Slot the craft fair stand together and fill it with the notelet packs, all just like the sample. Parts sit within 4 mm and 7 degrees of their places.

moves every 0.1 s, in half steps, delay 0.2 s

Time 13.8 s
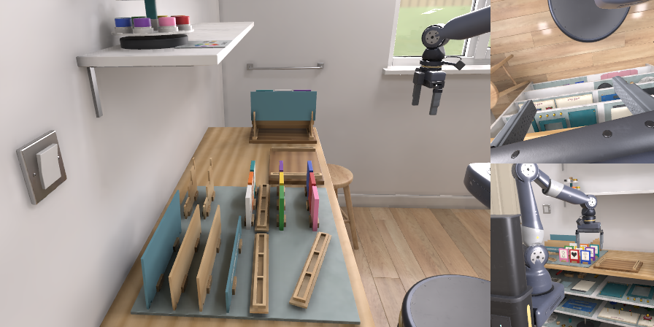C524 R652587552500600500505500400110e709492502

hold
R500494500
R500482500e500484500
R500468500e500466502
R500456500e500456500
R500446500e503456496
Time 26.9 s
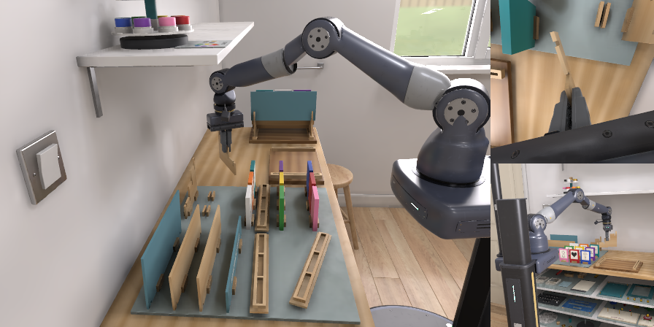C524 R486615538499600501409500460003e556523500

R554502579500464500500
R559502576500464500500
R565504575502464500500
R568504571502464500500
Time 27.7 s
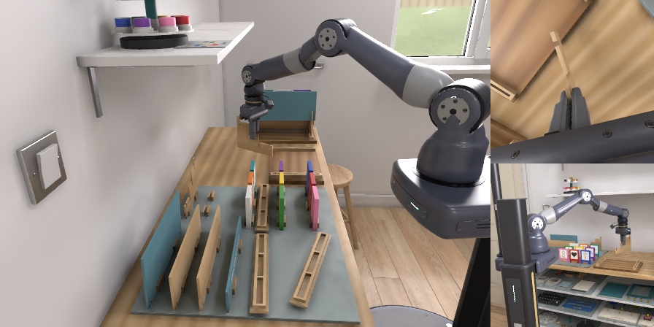C524 R511617573498600501443500418003e569525518

R580504557500464500500
R580504555502464500500
R581504551502464500500
R581504549500466500500
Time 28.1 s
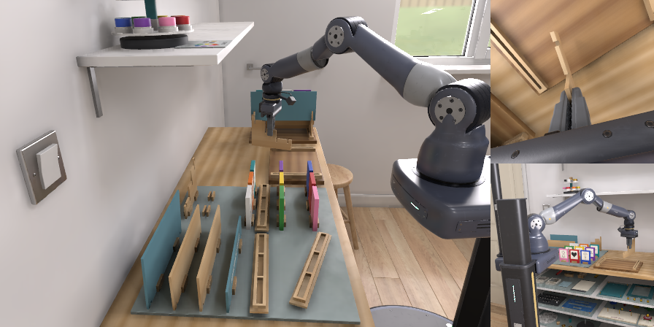C524 R527618586497600501467500406003e577524526

R572502542500476500500
R556502533500486500500
R535500520
R519500509500498500500
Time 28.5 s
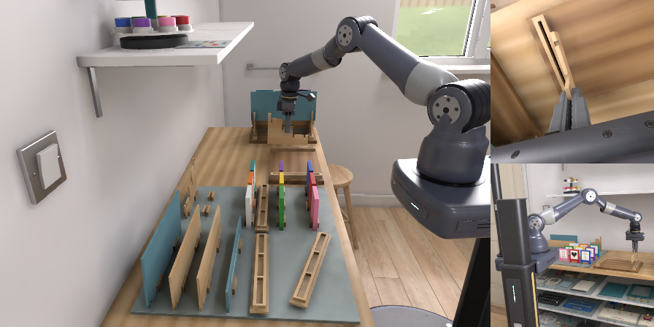C524 R544620597496600500490500401003e586524532

hold
hold
hold
hold
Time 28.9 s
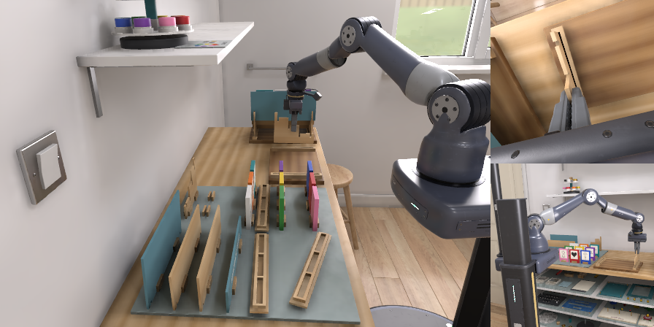C524 R549620600496600500493500400003e589525534

hold
R501498496
hold
R499498496
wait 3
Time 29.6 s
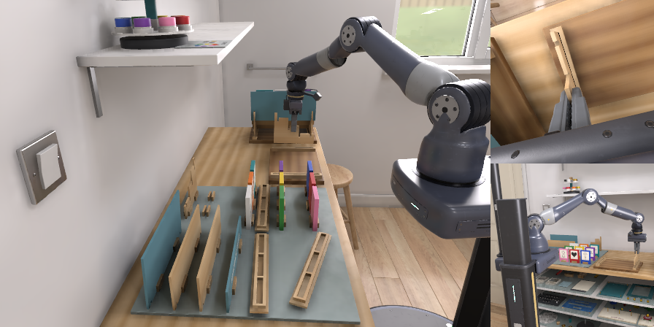C524 R548620600496600500493500400003e589525534

R502502500
R500508500
R500510500502500502500
R500510500
R502508500
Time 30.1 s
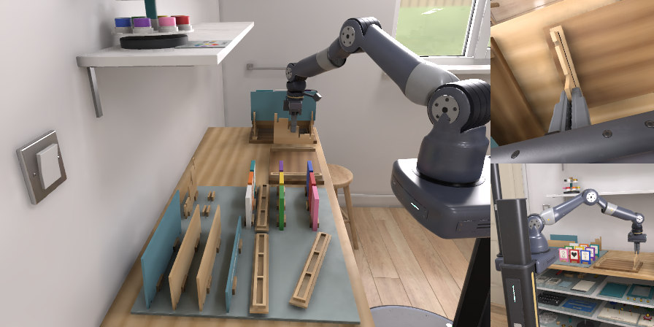C524 R548621600496600500493500400003e588525534

R500508500
R500508498500500502500
R500506498
R501502496
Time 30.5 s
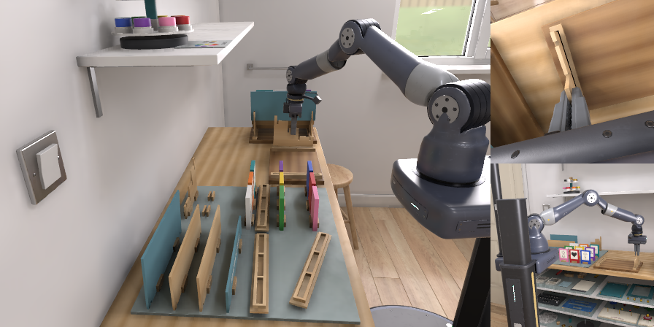C524 R548623600495600501493500400003e588527534

hold
R501498494
hold
R504500499
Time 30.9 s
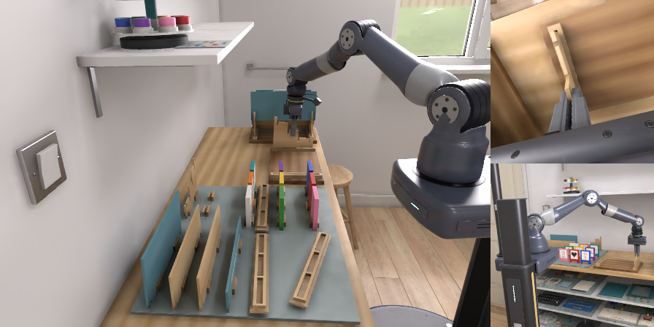C524 R548625600495600500493500400003e588527535

R506502499
R506504499
R502506500500500498500
R500510500499500496500
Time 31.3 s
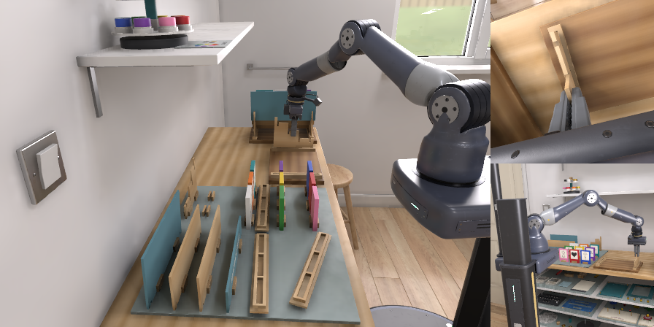C524 R548625600495600500493500400003e589527535

R498510500499500494500
R498512498
R498510498501500496500
R500510498
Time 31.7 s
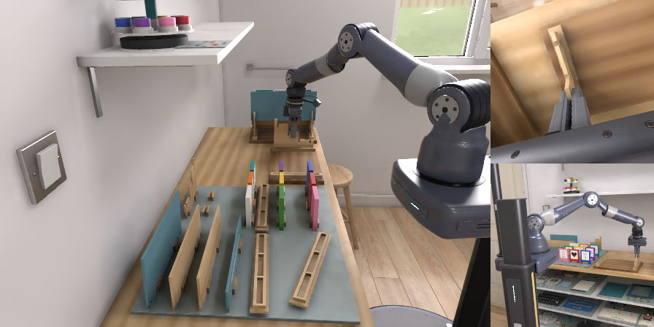C524 R548627600497600500493499400003e588529535

R501510496
R501508496
R501508496
hold
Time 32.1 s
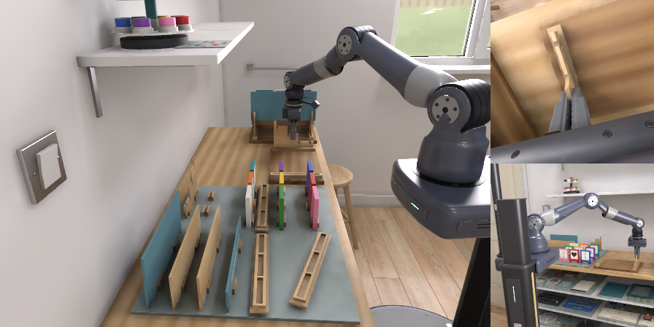C524 R548628600499600500493500400003e587531535

hold
R500504498
R500500498500500500510
R500500498500500500509
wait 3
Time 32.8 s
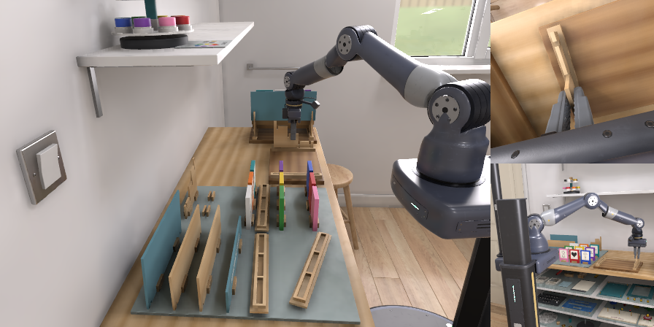C524 R548629600499600500493500400013e587531535

hold
R500484498
R500468498
R500454498
R500446498
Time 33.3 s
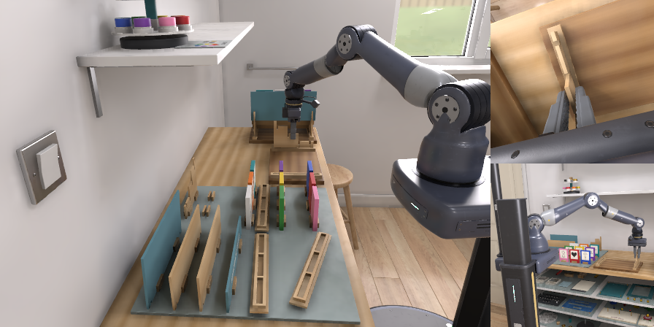C524 R548627600499600500493500400012e587530535

R499440496
R492440489500500500514
R478444472500504500500
R463450454500510500500
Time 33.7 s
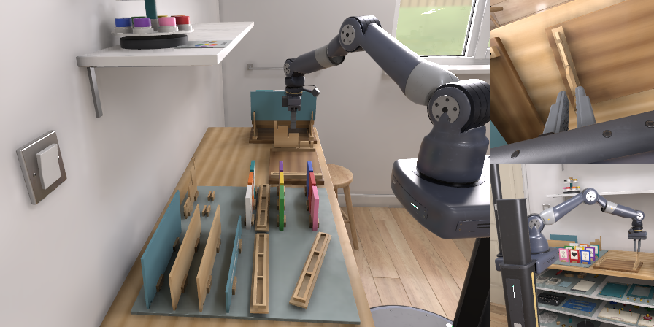C524 R548615600499600500493500400012e588524533

R449458439500520502500
R441466428499530504500
R437474425499534504500
R435478425499536504500
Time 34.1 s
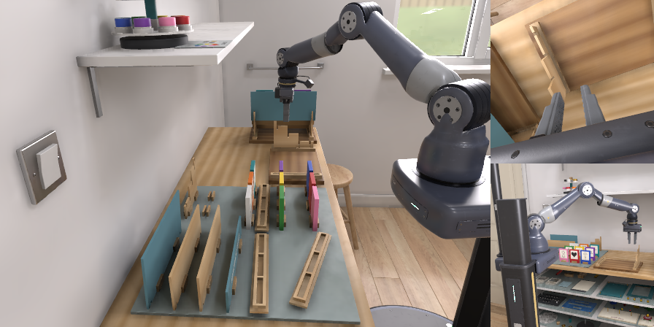C524 R539605589498600500482500402026e585515526

R435482423499536504500
R435486423499536504500
R435490425499536504500
R433492423499536504500
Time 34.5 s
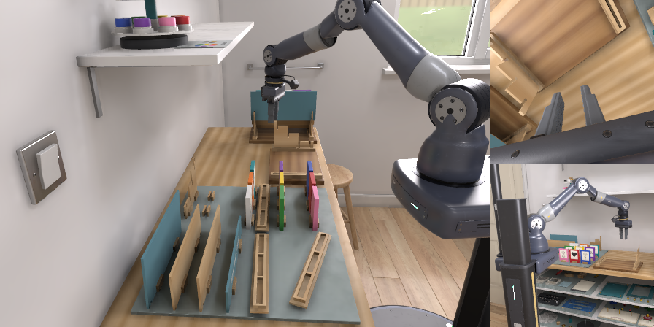C524 R524601573496600501456499410026e580508517

R435494423501536504500
R437498423501536504500
R435500425501536504500
R437500427502536502500
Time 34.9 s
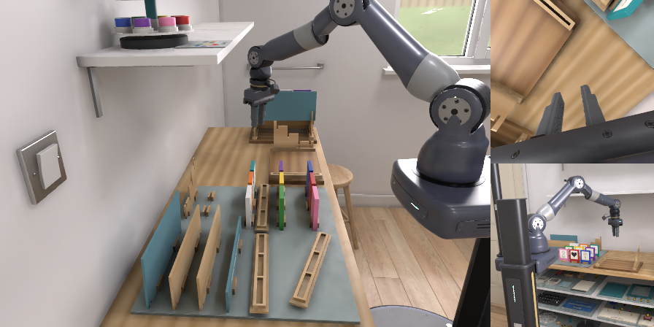C524 R510600556494600503433498425026e574504508

R437504425502536502500
R435506425501536504500
R435508425501538504500
R437508427501536504500
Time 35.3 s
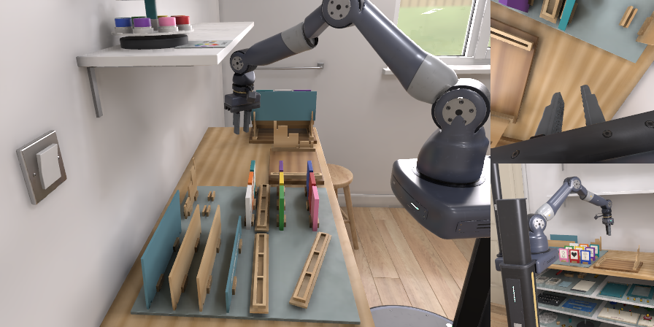C524 R496601539493600506416497446026e567505499

R437510427501536504500
R439512426502536502500
R437516425504536503500
R437518427504536503500
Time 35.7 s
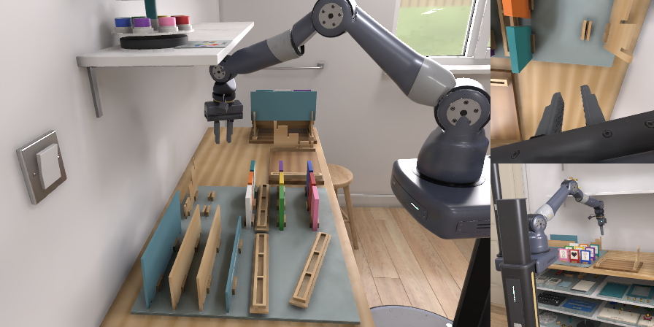C524 R482603523493599509404496471026e559509490

R437522425502536502500
R442524430502532502500
R449528437502524502500
R457532451502514502500
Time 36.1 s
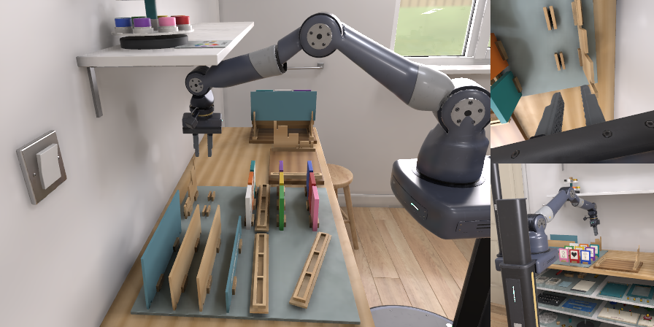C524 R468608507495599513400495498026e550520482

R472538469
R488540484500502500500
R497534495
R500528500
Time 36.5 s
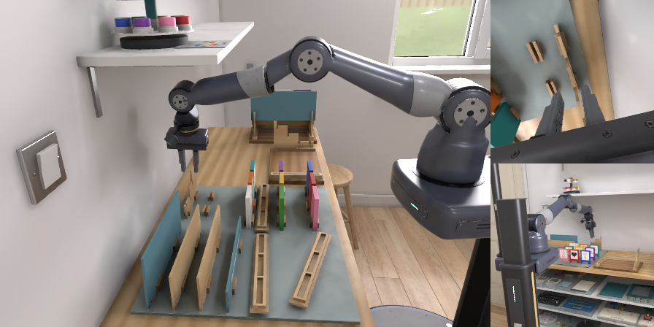C524 R460615497496599515400495507026e543533476

R502516500
hold
hold
hold
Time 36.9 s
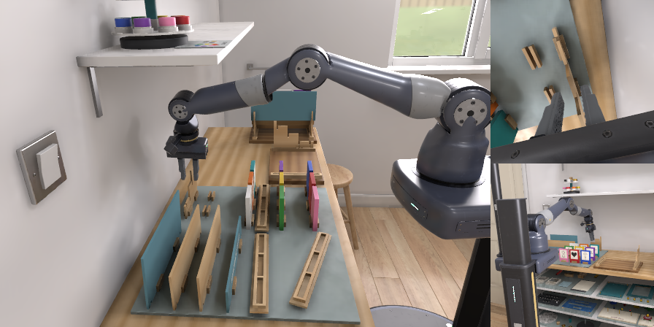C524 R460621497496599514400495507026e542537476

hold
hold
R504498503
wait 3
R502516500
R502534500
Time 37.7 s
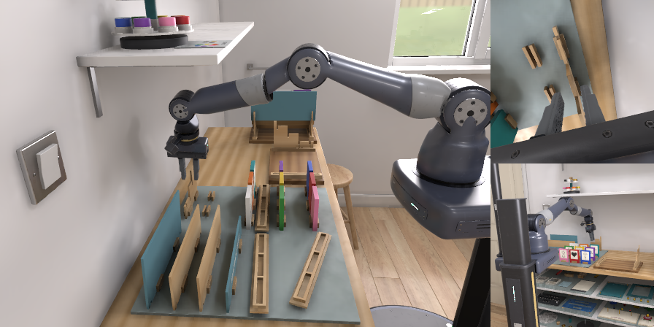C524 R460621497496599514400495507026e542537476

R502538500
R502532500
R502524500
R502514500
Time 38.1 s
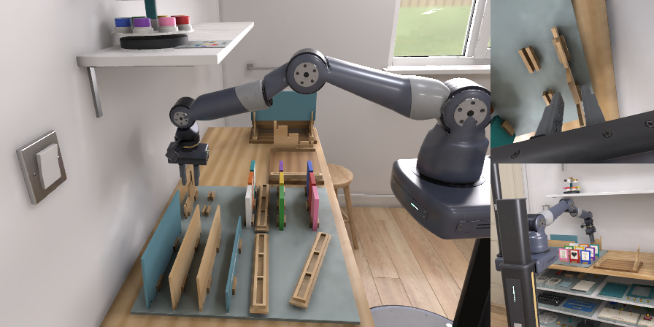C524 R460626497496599514400495507026e541540476

R502506500
hold
R500498500500500502473
hold
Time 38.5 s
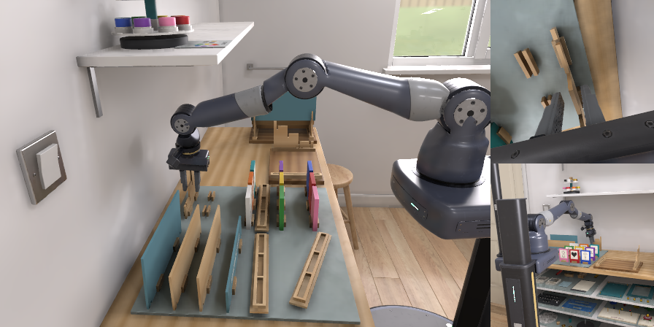C524 R460630497496599514400495507026e541543476

hold
hold
hold
hold
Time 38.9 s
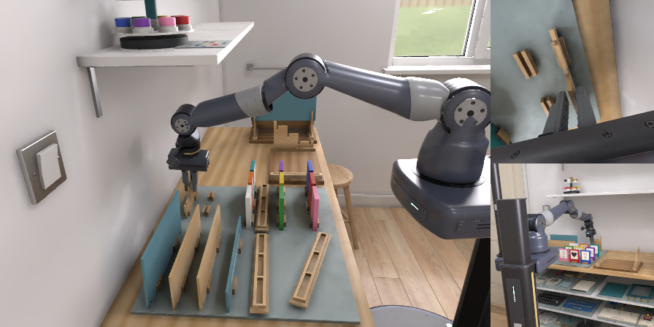C524 R460630497495599514400494507009e541542476

hold
hold
R502476498
R502456500
R503448505
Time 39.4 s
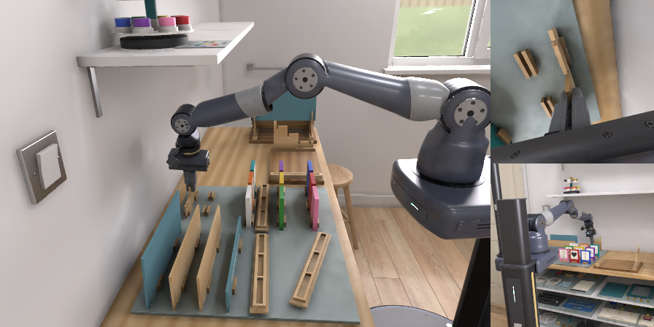C524 R460630497495599514400494507003e541542476

R504454513
R509460532500496498500
R512468554500490498500
R515474573500480500500
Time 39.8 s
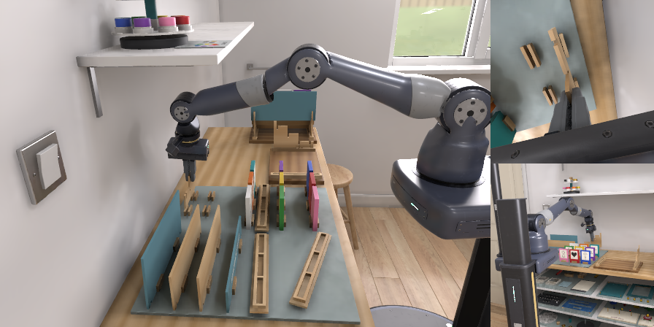C524 R460621498495599514400494507003e542536476

R519478586502472500500
R522482591502466498500
R524488593502464498500
R526490591500464500500
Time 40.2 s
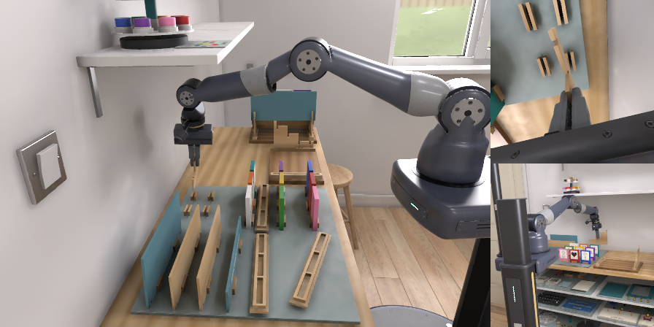C524 R463615513494599514400495493003e545533484

R530492590500464500500
R535494587502464498500
R541496585502464498500
R550496581502464500500
